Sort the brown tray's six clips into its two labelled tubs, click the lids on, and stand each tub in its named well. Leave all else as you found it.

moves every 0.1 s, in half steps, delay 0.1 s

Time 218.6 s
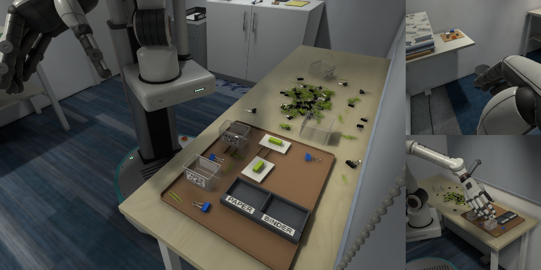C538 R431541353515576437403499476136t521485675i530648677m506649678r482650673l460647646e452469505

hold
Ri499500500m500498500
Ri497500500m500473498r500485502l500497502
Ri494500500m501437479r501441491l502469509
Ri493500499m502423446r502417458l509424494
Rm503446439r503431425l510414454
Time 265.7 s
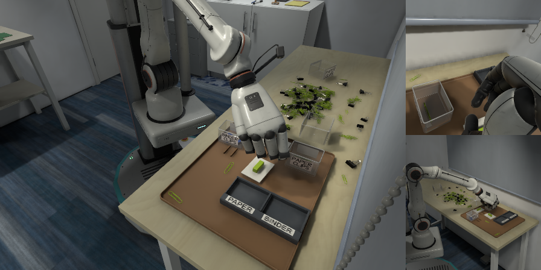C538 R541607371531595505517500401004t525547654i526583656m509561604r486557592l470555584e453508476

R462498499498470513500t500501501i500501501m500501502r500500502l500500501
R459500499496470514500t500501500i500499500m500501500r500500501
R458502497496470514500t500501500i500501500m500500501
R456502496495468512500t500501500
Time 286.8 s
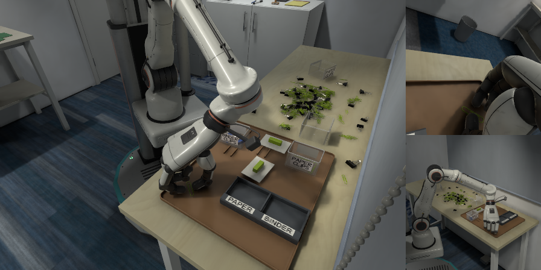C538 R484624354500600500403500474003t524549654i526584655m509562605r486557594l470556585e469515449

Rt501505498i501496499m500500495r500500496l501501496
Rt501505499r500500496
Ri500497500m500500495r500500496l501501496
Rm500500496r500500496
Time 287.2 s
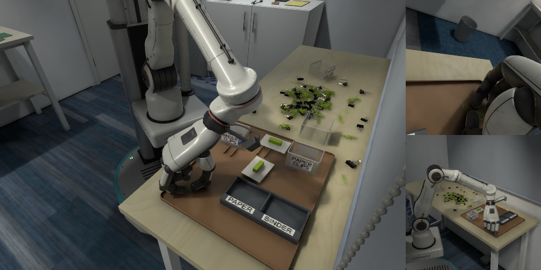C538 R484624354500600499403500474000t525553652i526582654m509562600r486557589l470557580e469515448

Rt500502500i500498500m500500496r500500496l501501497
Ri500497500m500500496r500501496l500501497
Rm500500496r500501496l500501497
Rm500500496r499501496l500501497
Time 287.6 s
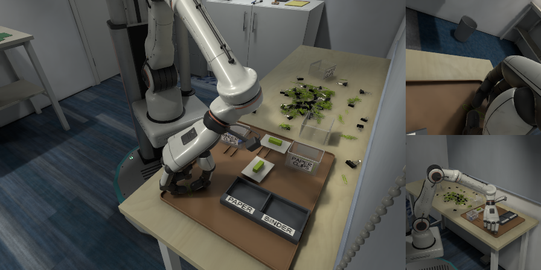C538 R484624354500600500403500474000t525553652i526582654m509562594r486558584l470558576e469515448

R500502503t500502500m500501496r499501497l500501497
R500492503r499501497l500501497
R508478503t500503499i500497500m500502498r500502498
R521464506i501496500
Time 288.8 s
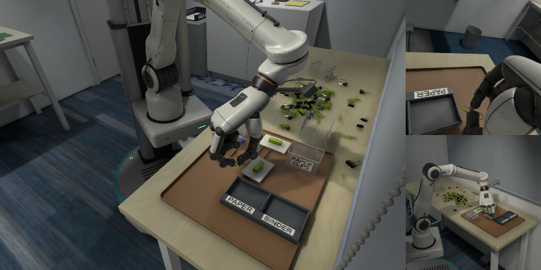C538 R520607362505597477403499475000t525554655i527581656m509564589r485561579l469559572e475514457

R600482529481500493500
R602484528481500493500
R603490529481500493500
R599494528481500493500
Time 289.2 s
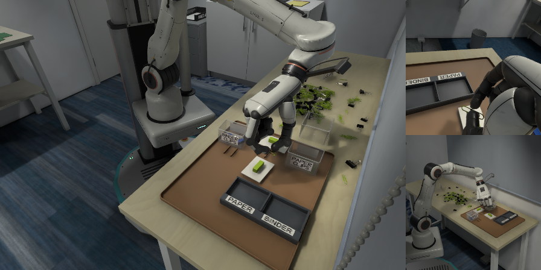C538 R543604368508592463403499476000t524554655i527581656m509564589r485561579l469559572e485517457

R595504526482500492500
R588514524483500493500
R564524515489498496500
R534530508495498497500
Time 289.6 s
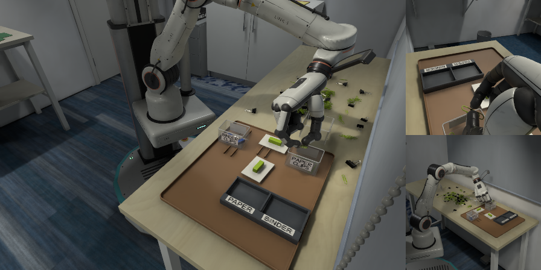C538 R562606372510587452403498476000t524554655i527581656m509564589r485561579l469559572e496523457

R511526504
R501512502
hold
hold
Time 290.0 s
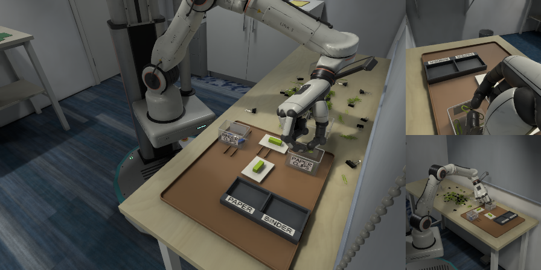C538 R564610373512587451403499476000t524554655i527581656m509564589r485561579l469559572e498524457

hold
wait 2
R496498501
hold
hold
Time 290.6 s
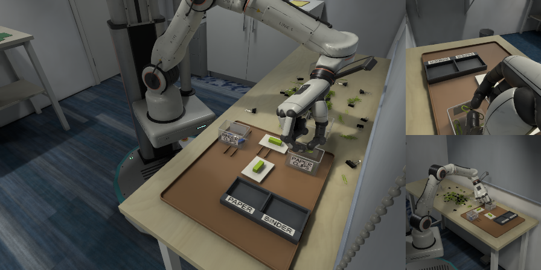C538 R563610373512587452403500476000t524554655i527581656m509564589r485561579l469559572e498523457

hold
Rt501503499i500497499
Rt500501500i500499500
Rt500499500i500501500
Rt500498500i500502500
Rt500497500i500503500
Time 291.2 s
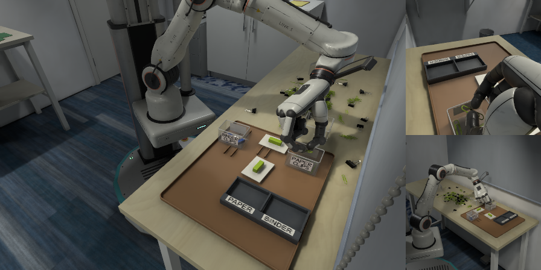C538 R563610373512587452403500476000t524553655i526581656m509564589r485561579l469559572e498523457

Rt500493500i499507500m500498506r500498505l501498505
Rt500488500i498511500m500497510l500498505
Rm500497511r500498510l501498508
Rm500500509r500498507l501499506
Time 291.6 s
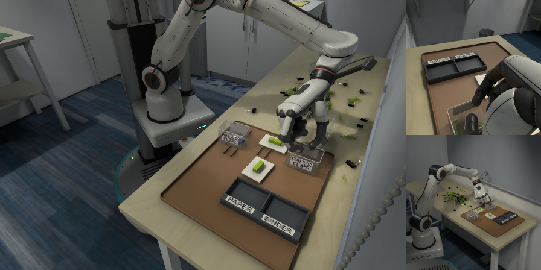C538 R563610373512587452403500476011t524544655i525591657m509561597r485559584l469557577e498523457

Rm500501506r500500505l500500504
Rr500500503l500500502
Rm500500502r500500503l500500502
hold
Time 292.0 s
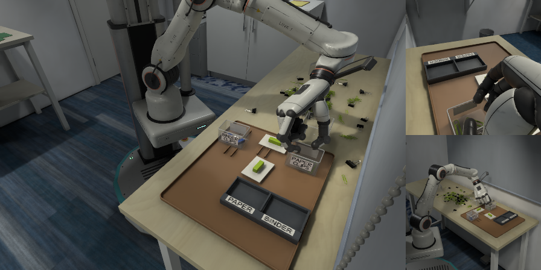C538 R563610373512587452403500476017t524540655i524594657m509562605r486558593l469556583e498523457

Rr500499502
Rl501499501
hold
Rl501499501
R495494507t499494500i499505500
R490484522500502500500t499493500i499507500
R488482532500510500500
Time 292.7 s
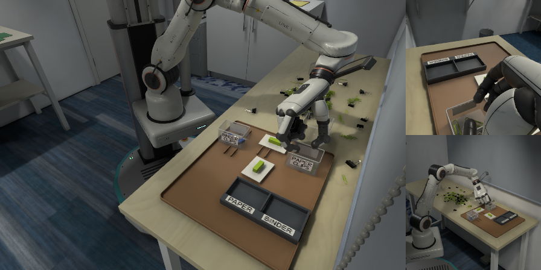C538 R563609375511587452403500476023t524535655i524598657m509562605r486557594l470555585e497523458

R489486533502522499500
R488496532503530500500
R489498533503536500500
R491500535503538500500
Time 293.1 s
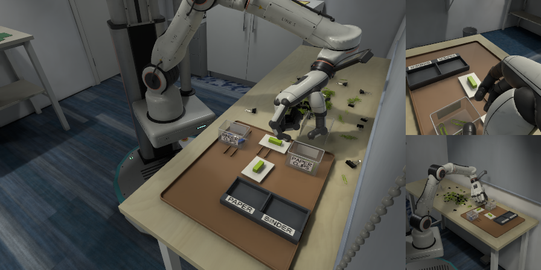C538 R560607382502587451400500496027t523533655i523601657m509562605r486557594l470555585e500525457

R491502535503540500500
R489502533503538500500
R488502532503538500500
R488502532503538500500
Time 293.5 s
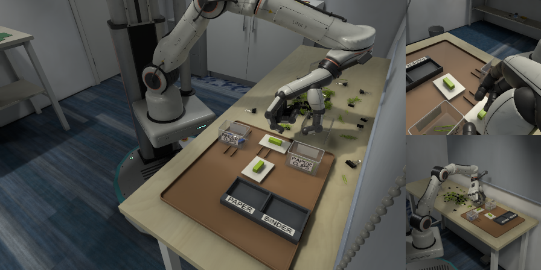C538 R557607390488588454403500525027t523533655i523601657m509562605r486557594l470555585e505529455

R487504530503538500500
R487504530502538499500
R488506529502536499500
R487508525503528500500
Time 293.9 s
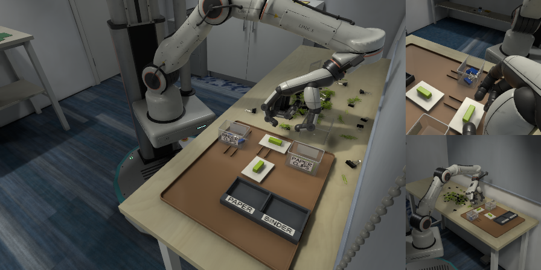C538 R554608396477588459413500550027t523533655i523601657m509562605r486557594l470555585e508533452

R483514520503520500500
R486512515500512500500
R492504507
hold
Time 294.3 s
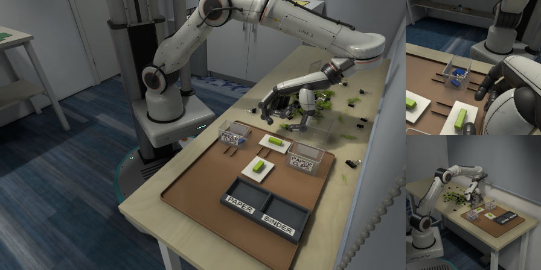C538 R552610400472588462419500558027t523533655i523601657m509562605r486557594l470555585e508533451

hold
R492518494502500499500
R487536485
R484542482
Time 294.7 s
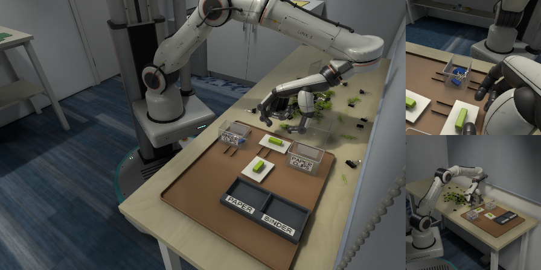C538 R551614398473589463419499558027t523533655i523601657m509562605r486557594l470555585e508533450

R487534485
R489526488502498499500
R491520492
R493510495
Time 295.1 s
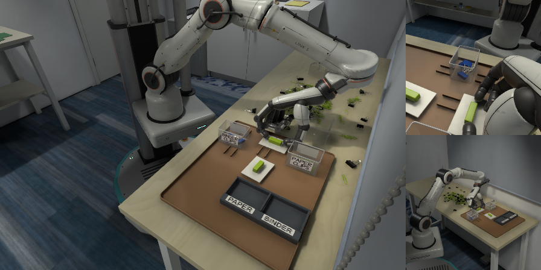C538 R549621395473589463418499558027t523533655i523600656m509562605r486557594l470555585e509534449

hold
hold
R497502500t500506500i500497500
Rt501508500i501495500
hold
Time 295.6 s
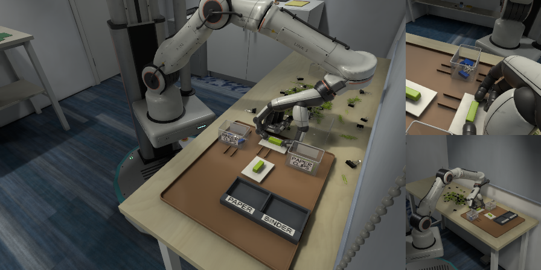C538 R549621395473589463418499558024t524535654i524599656m509562605r486557594l470555585e508534449

Rt500499500i501496500
Rt500500499i500498500
Rt500507498i501493498m500500497r500501497l500501497
Rt501514496i502488495m500499495r500500496l501500496
Rt501516495i502486494r500500496l501501496
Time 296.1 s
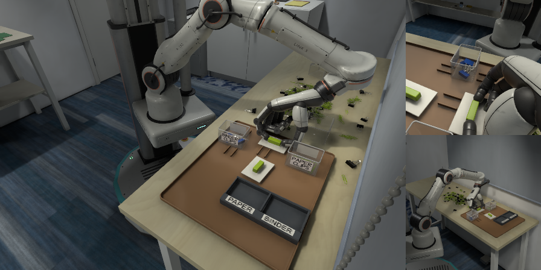C538 R549621395473589463418499558019t524538654i525594656m509562603r486557592l470556583e508534448

Rt501516495i502485494m500500495r500500496l501501496
Rm500500495r500500496
Rr500501496l501501497
Rm500500496r500501496l500501497
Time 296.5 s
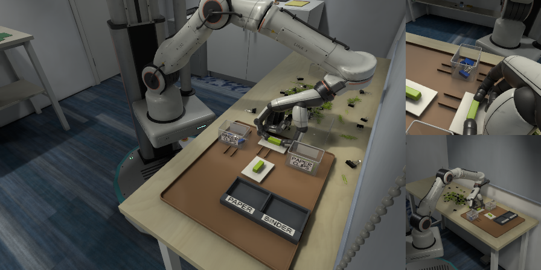C538 R549621395473589463418500558018t524539654i524594655m509561597r486557587l470557578e508534448

Rm500500496r500501496l500501497
R498496501
R497478503m500501497r500501496l500501497
R495454507t501514495i502487495m500501497
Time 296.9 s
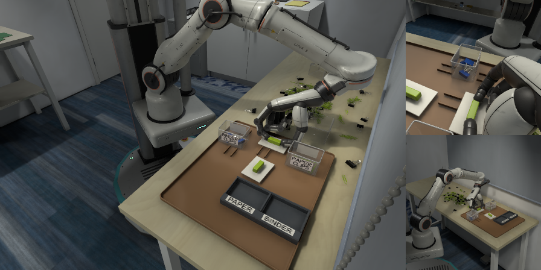C538 R549621395473589463418499558017t524539654i524594656m509561592r486558583l470558575e508534449

R487432525500498500500t501511496i502489496m500501497r500501497l500501498
R476422545t501510497i502490497m500502498r499502498l500501499
R463424564500496500500t501511496i502489496
R453434573t501513496i502487495r499502499
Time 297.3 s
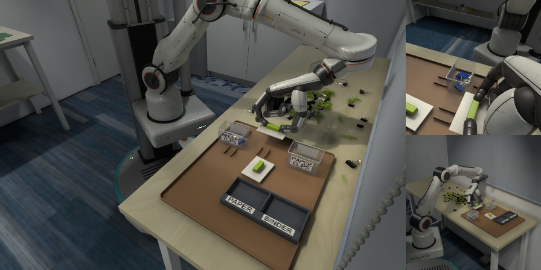C538 R545606402475589463417500556019t524539654i525594656m509563589r486560580l469560572e499525456

R439448573500496503500t501515495i502485494
R432466559
R431492531501498504500
R435512501
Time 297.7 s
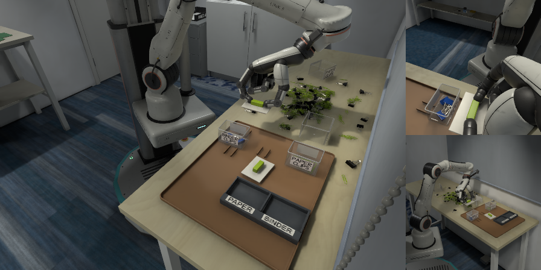C538 R533597415476589461415501553019t524539654i524594656m509564589r485561579l469560572e484515464

R449524481503500503500
R466522474501500502500
R484512482
R493504495
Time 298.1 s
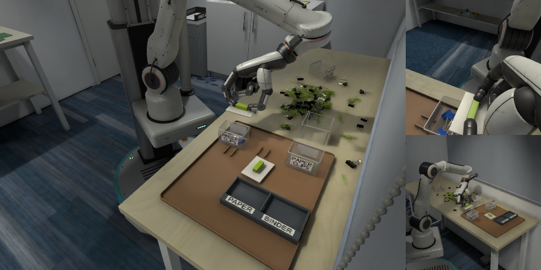C538 R524601411476589461414500552019t524539654i524594656m509564589r485561579l469560572e481514464

Rt501514496i502486495
Rt501509497i502491497m500500499r500501499
R496498495t500506498i501493498
R488498481
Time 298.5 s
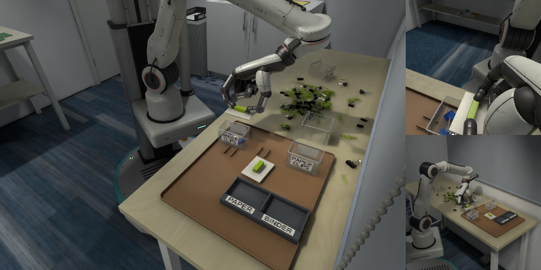C538 R524602411476589461415499552019t524539654i524594656m509564588r486561579l469560572e481514464

R480500465502498499500
R473506454500498497500m500500501
R472512456499498498500
R482518471t501508498i501492497
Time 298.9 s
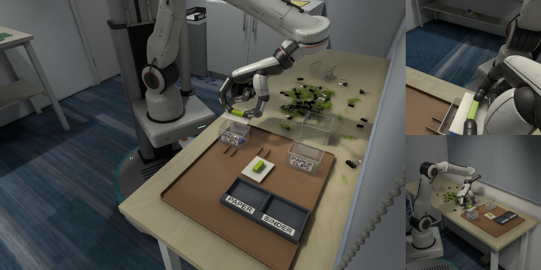C538 R519603404477589461414500551019t524538654i524594656m509564588r486561579l469560572e480514462

R492520488t501510497i502490496r500500501
R497518497t501512496i502488495
R497514500t501513496i502487495
R498512501t501509497i501491497r500501499
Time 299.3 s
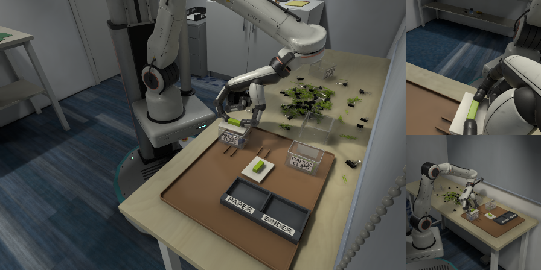C538 R518607401477589461414500551019t524539654i524594656m509564589r486561580l469560572e481514461

R498514501t501506498i501494498
R498518501
R498522501t501507498i501493498
R497528500t500509498i501491498r499500500
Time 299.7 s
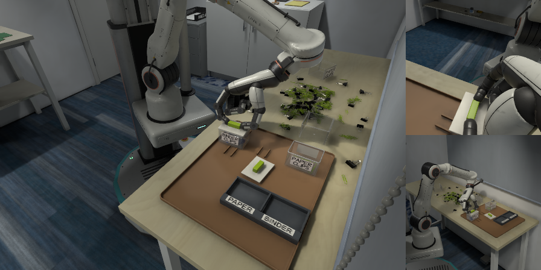C538 R518609401477589460414501551020t525538653i525594655m509564589r486562579l469560572e481515461

R497534500t500511498i501490498
R499536498t500513498i501488498
R497536497t500514497i501487497
R497532497t499516497i501485497
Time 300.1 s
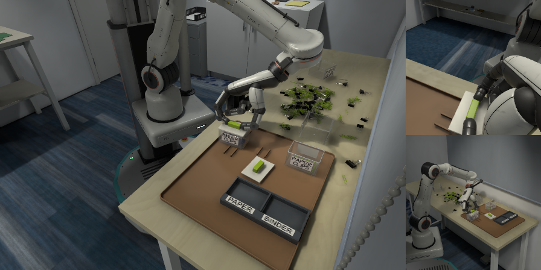C538 R518610401478589460414501550020t526538652i526594653m509564589r485562579l469560572e481515461

R497524497
R497512497
R496500498
R496500498
hold
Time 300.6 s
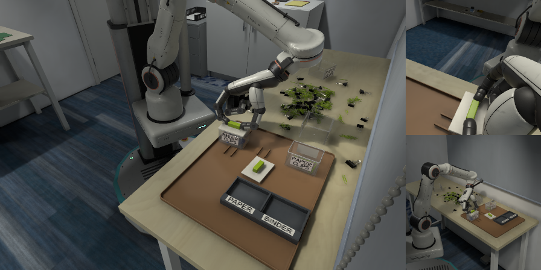C538 R518609401478589461414500550019t525539654i524594656m509564589r485562579l469560572e481515461

R499502498
hold
Rt501512496i502488496
Rt500504499i500496499
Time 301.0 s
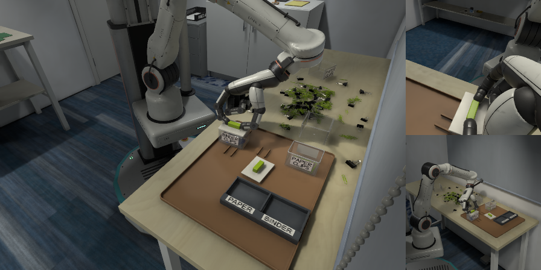C538 R518609401477589461414500551019t524539654i524594656m509564589r485562579l469560572e481515461

R497498500t500499500i500501500
R497480500t500498500
R499462496t500498500i500502500
R514464480499504498500t500498500i500502500
R529480461500508500500t500496501i500504500
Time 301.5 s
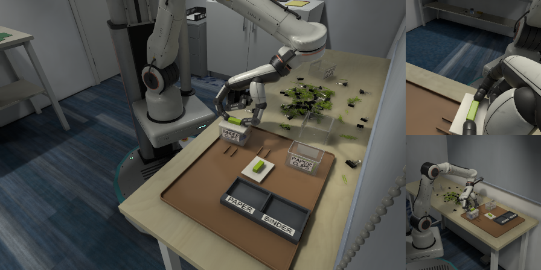C538 R519603399477589461414501552023t524536654i524597656m509564589r485562579l469560572e481515461

R548496436500512503500t499497500m500499504r500499502l500499502
R559506419498516501500i499502500m500498509r500497508l501496504
R558520412498516501500m500497511r500498505l502495506
R549530414498514501500m500499510r500498509l501499505
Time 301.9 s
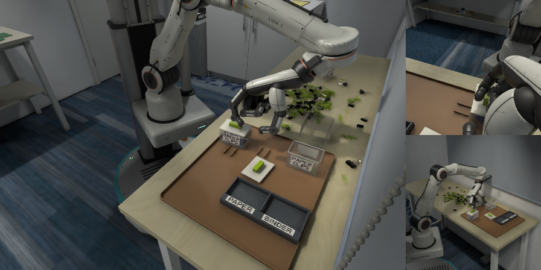C538 R531604384471589465421499561026t523533654i523600656m509561597r485559585l469556576e496526447

R531536433497510500500m500500507r500499507l501500504
R513532457r500499507l501500503
R501518480496500498500m500501502r500500503l501500502
R498504494r500499502l500500502
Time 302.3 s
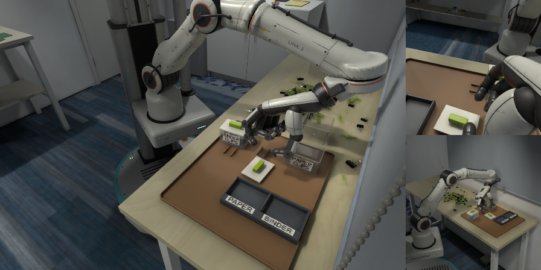C538 R535611374468589466424498565027t523533654i523600656m509562604r486558593l470556581e503535439

R499498498m500500501l500500503
hold
Rt500505500i500497500l501500502
R497500500t501510500i501492500
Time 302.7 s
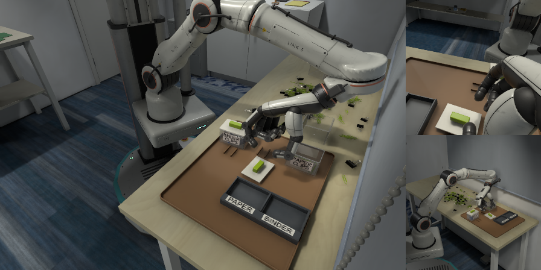C538 R535611373469588465424499565025t523534654i523599656m509562605r486557594l469556584e503535439

R496504498t501512500i501488500
R492518494497500503500t501500500i500499500
R488532489494498505500t501503498i501496498m500500497r500501497l500500498
R485536486493498504500t500498500i500496500m499500500r500501500l500500501
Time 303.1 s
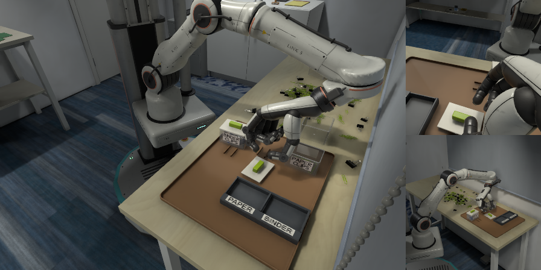C538 R534615372467587463424499565015t525541654i524592656m509562605r486557593l470556584e503536438

R487532485494500502500t500502501i500496501m500500501l500500501
R487526488496500501500t500503501i500497501r500500501
R489520491t500501500
R493510495t500507497i501492496m500501497r500500497l501500498
